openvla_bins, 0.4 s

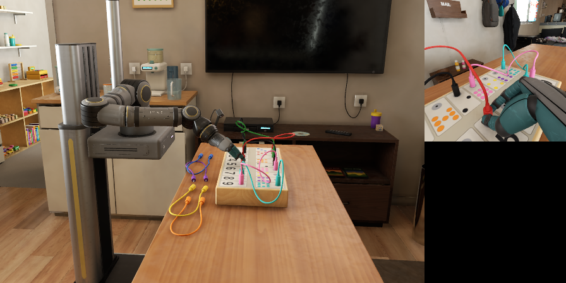R 95 53 1283, 70 62 36, 26 26 -93, 1, tips 14 29 103, 14 48 105, 6 38 53. Base. Camera 465, 0 -97 -26

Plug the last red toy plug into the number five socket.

128 132 130 128 128 128 0 128 128 128 128 128 128 128 128 128 128 128 128
